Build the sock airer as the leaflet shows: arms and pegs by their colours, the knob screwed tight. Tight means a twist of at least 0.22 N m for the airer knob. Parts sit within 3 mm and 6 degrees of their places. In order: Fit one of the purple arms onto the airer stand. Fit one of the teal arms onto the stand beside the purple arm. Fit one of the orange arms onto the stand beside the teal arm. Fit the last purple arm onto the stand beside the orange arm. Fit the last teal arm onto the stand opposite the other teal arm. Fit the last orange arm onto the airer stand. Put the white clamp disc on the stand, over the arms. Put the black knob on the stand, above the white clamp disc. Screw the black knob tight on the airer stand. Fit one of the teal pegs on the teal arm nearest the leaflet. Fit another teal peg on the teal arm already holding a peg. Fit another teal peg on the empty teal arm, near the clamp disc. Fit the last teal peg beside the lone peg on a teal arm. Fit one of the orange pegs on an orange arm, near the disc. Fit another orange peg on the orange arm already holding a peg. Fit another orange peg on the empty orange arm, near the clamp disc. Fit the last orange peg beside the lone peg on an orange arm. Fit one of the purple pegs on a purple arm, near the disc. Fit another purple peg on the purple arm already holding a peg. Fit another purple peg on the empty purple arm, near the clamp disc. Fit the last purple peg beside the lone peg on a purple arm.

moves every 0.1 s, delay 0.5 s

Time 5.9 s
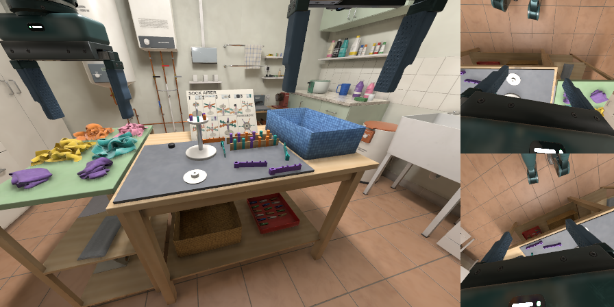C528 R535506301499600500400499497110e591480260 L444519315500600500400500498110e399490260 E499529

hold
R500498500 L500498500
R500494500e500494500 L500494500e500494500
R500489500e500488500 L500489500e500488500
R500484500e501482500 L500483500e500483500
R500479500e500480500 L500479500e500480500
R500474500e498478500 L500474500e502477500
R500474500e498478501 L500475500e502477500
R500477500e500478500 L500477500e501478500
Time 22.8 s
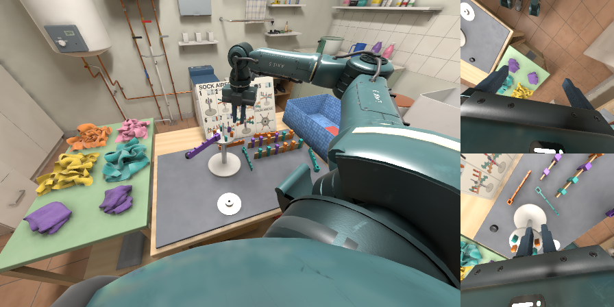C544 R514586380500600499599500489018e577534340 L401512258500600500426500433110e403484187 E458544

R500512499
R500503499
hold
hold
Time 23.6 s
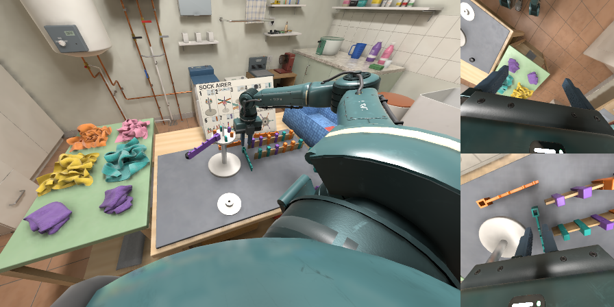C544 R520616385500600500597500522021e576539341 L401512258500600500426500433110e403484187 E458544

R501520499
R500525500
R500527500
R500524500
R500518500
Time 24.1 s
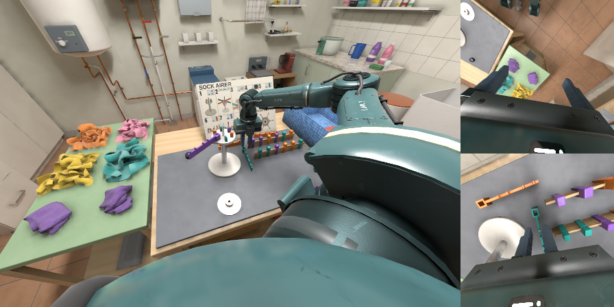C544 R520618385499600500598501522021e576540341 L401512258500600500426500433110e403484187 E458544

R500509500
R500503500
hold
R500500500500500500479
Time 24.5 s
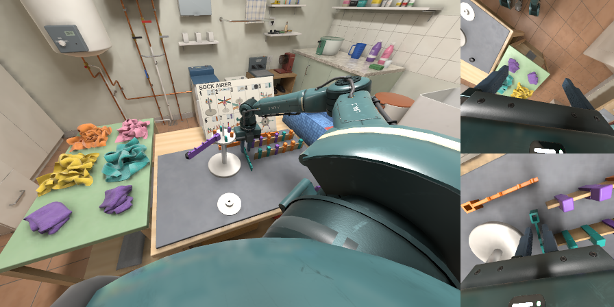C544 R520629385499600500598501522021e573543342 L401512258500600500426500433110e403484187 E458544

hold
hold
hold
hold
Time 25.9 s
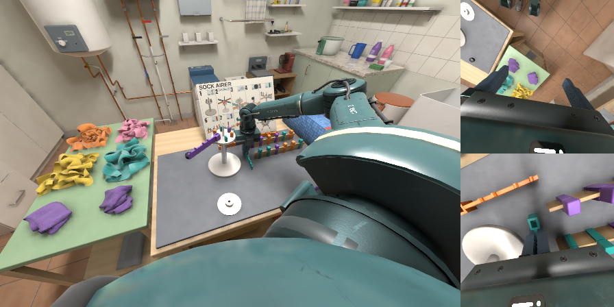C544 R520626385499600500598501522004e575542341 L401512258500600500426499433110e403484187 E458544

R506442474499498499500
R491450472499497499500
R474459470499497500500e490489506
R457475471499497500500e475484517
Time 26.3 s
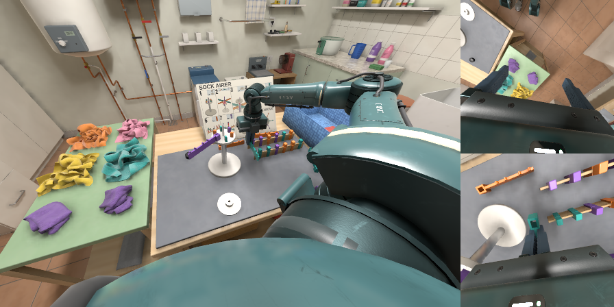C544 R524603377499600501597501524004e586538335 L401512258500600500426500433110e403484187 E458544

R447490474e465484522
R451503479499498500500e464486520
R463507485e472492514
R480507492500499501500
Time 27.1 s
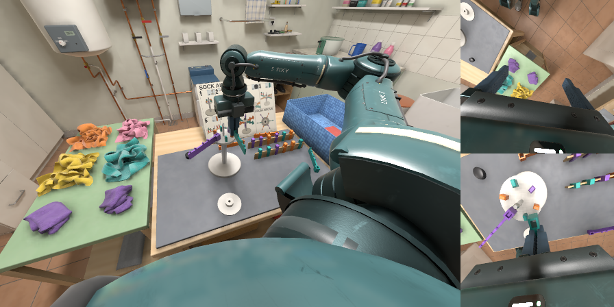C544 R502580356500600500595500531004e575530341 L401513258500600500426499433110e403484187 E458544

R500500500
hold
hold
R500502500500500499500
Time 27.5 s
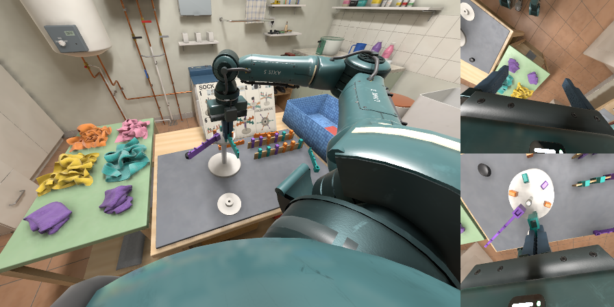C544 R500582355499600500595501531004e574530341 L401512258500600500426500433110e403484187 E458544

R500505499499500499500
R500510499
R501514499
R501515500
R500514500
R500509500
hold
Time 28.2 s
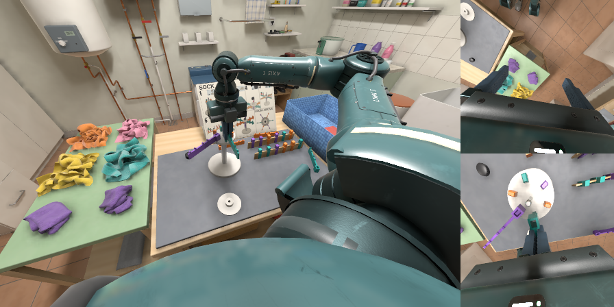C544 R500583355500600499595500531004e573531342 L401512258500600500426500433110e403484187 E458544

R500500500
hold
R500500500500500500511
hold
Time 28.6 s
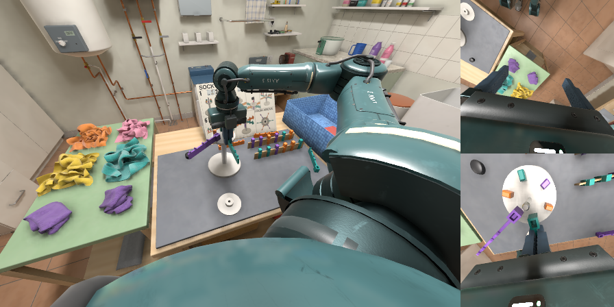C544 R500589355500600499595500531004e573533342 L401512258500600500426500433110e403484187 E458544

hold
hold
hold
hold
R500487500
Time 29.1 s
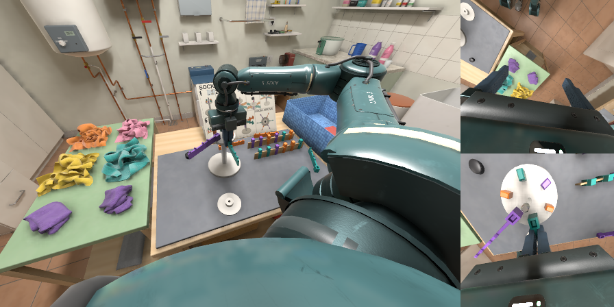C544 R500589355500600499595500531013e573533342 L401512258500600500426500433110e403484187 E458544

R500472501500499500500
R498459507500495500500
R497456517500489500503
R495470536500475500500
R493491553500461500500e479493507
R493509561500452500500e476497508
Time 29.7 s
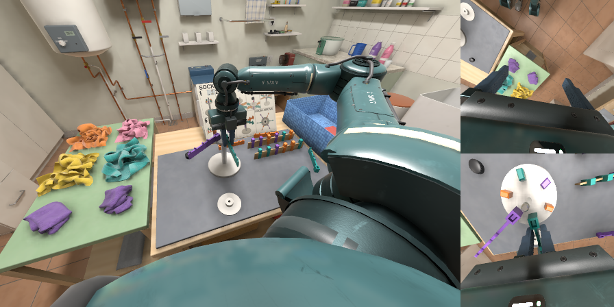C544 R500586355500600499595500531015e573531341 L401512258500600500426499433110e403484187 E458544

R494520558501450500500
R495535548501450500500
R496547539501450500503
R497556532501451500500
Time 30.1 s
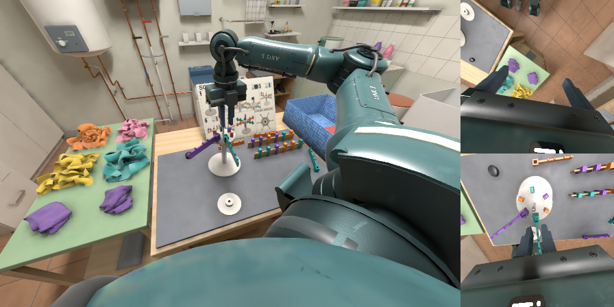C544 R498571365500600499583500555018e567527344 L401512258500600500426500433110e403484187 E458544

R497560526501455500500
R498563517500468501500
R500563509500482501500
R501556503501492500500
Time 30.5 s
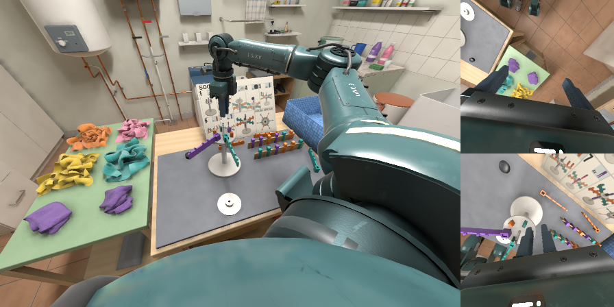C544 R496581388500600499526501596018e557531347 L401512258500600500426499433110e403484187 E458544

R500546500e490516501
R500528500
R500511500
R500504500
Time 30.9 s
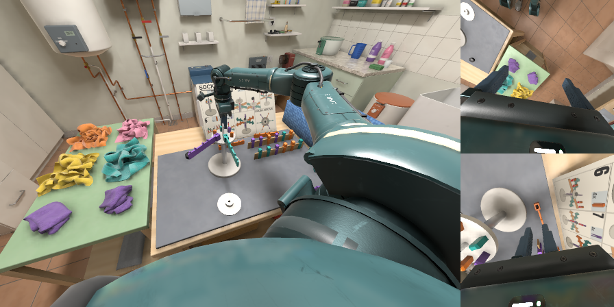C544 R495609397500600499470501595021e550541348 L401512258500600500426500433110e403484187 E458544

hold
hold
hold
R501502501500501501500
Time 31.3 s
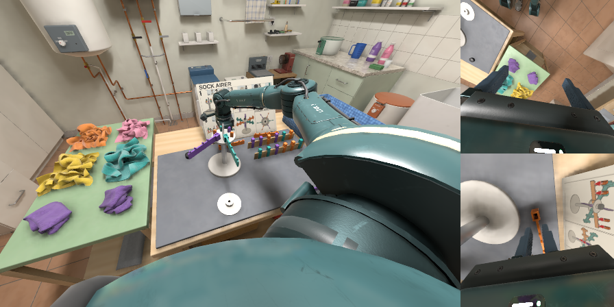C544 R495622397500600500467500595021e547546348 L401512258500600500426500433110e403484187 E458544

R501506501
R501512501
R500517500
R500519500
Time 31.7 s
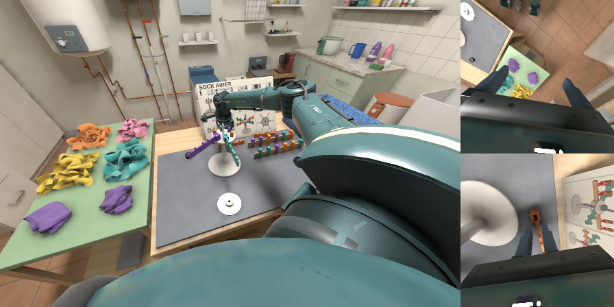C544 R495623398500600500468500595021e547546349 L401512258500600500426500433110e403484187 E458544

R500516500
R500509500
R500503500
hold
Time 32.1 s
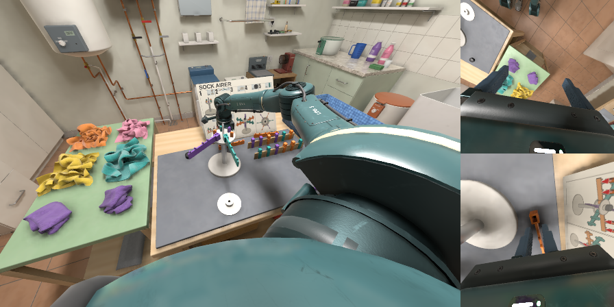C544 R495629398499600500468500595021e546549348 L401512258500600500426500433110e403484187 E458544

R500500500500500500479
hold
hold
hold
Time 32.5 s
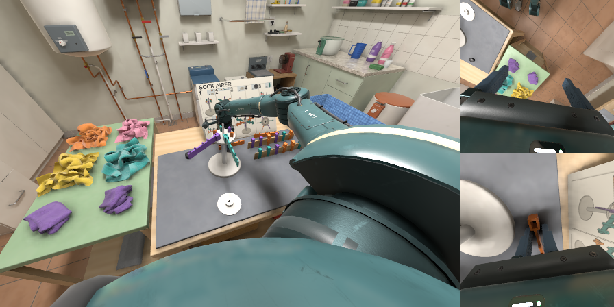C544 R495632398499600500468500595021e545551348 L401512258500600500426500433110e403484187 E458544

hold
hold
hold
hold
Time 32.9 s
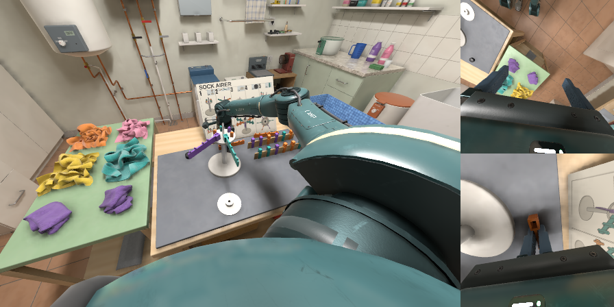C544 R495632398499600500468500595004e545551348 L401512258500600500426500433110e403484187 E458544

R500487500
R500471500
R500454501
R501444499500501500500
R503440492500508500500
R507440484500516499500
R510442478499522499500
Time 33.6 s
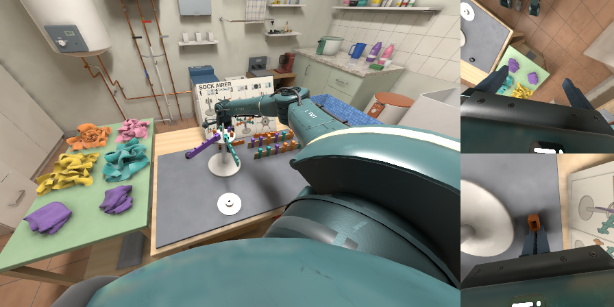C544 R495626398499600500468499595004e547548348 L401512258500600500426499433110e403484187 E458544

R511444474499525500500e525477493
R512444472499526500500
R513448469499524499500
R517466459499516499500
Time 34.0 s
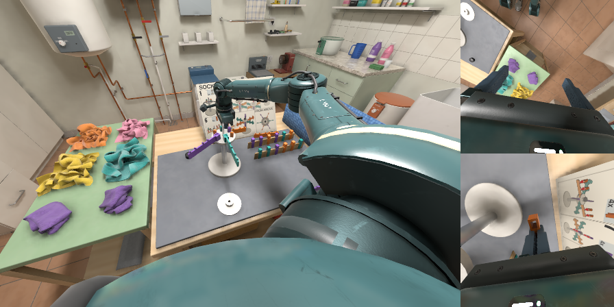C544 R496605396499600501476499597004e555538348 L401512258500600500426500433110e403484187 E458544

R521488450
R518509458
R512520472
R505519487
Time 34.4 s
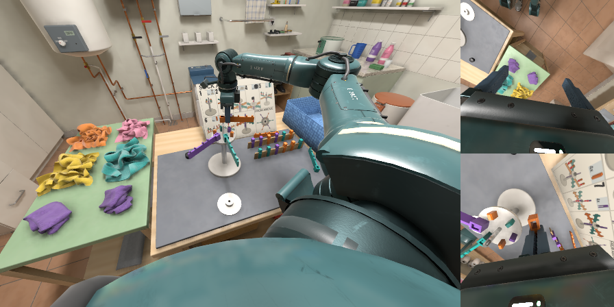C544 R501581385499600500511500599004e566530344 L401512258500600500426500433110e403484187 E458544

R501510496
R500503499
R500502500
hold
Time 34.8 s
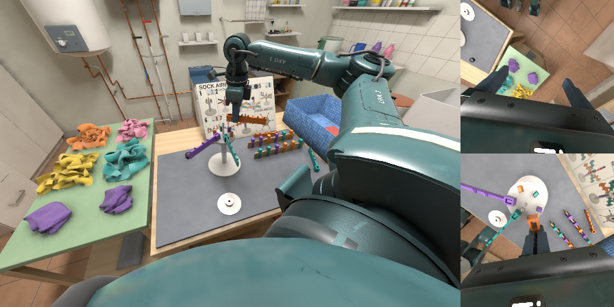C544 R508577367500600501521499598004e578532340 L401512258500600500426500433110e403484187 E458544

hold
hold
R500503500
R501507501
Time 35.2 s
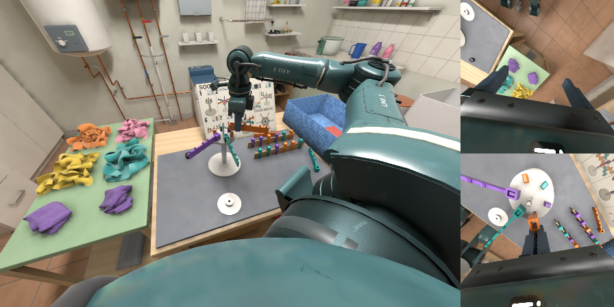C544 R509581365500600500521500598004e579533339 L401512258500600500426500433110e403484187 E458544

R501512501
R500514500
R500515499
R500515500
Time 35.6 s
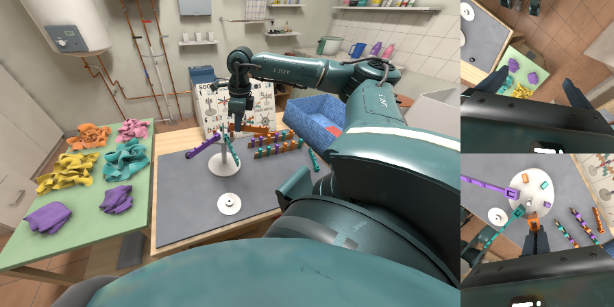C544 R509582365500600500521500598004e579533339 L401512258500600500426500433110e403484187 E458544

R500509500
R500503500
hold
hold
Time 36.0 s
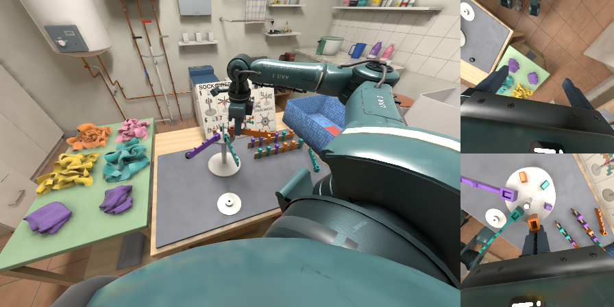C544 R509587365500600500521500598004e579535339 L401512258500600500426500433110e403484187 E458544

R500501500500500500511
hold
hold
hold
hold
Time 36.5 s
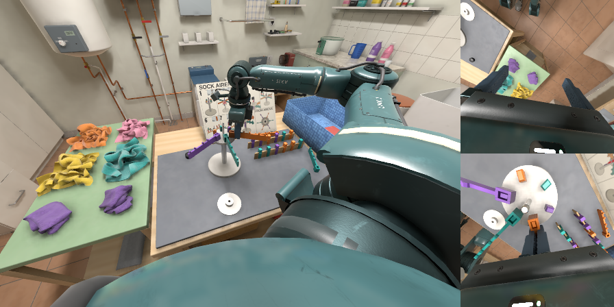C544 R509590365500600500521500598004e579535339 L401512258500600500426500433110e403484187 E458544

hold
R501485500
R505472498
R524473489
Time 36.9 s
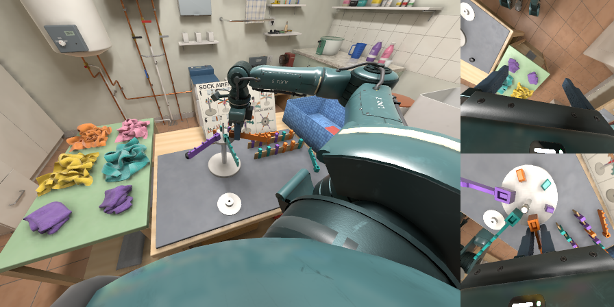C544 R509590365500600500521500598015e579535339 L401512258500600500426500433110e403484187 E458544

R546484480500500499503
R559493474
R563498472
R561505473500495500500e544524448
R560513473500490500500e539527443
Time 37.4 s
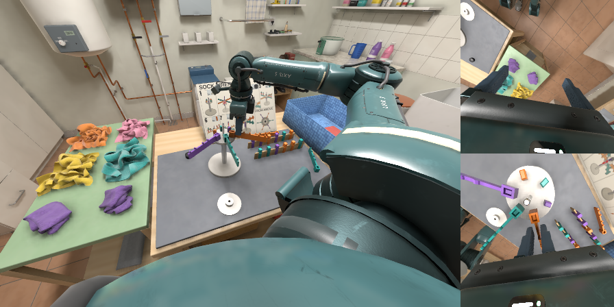C544 R514582363500600500520500598015e583535337 L401512258500600500426500433110e403484187 E458544

R554528475499486500500e532526441
R549542478499484499500
R545547480499483499500
R545549480500483500500e514511441
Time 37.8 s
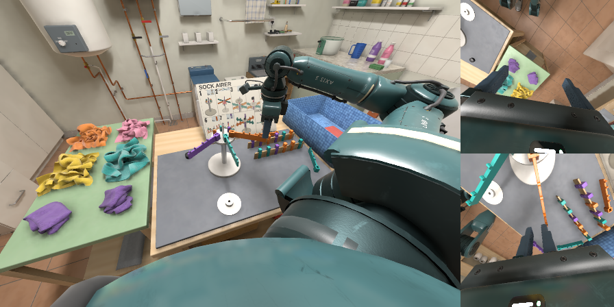C544 R542581351500600501516499599018e603543318 L401512258500600500426500433110e403484187 E458544

R544547480500483500500e509508445
R542547481500484500503e505503451
R535543484500486500500
R526536488500489500500e502487481
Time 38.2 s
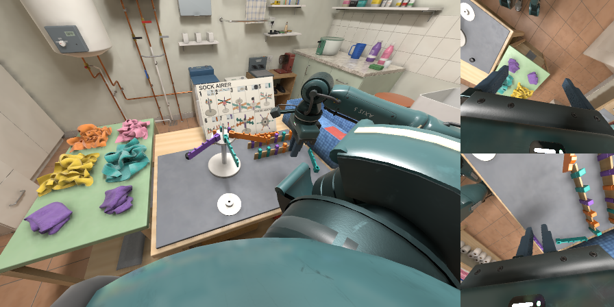C544 R560597343500600500496500600018e615552293 L401513258500600500426499433110e403484187 E458544

R514522494e503482495
R505510498e502485503
R500503500e501490505
Re501492503
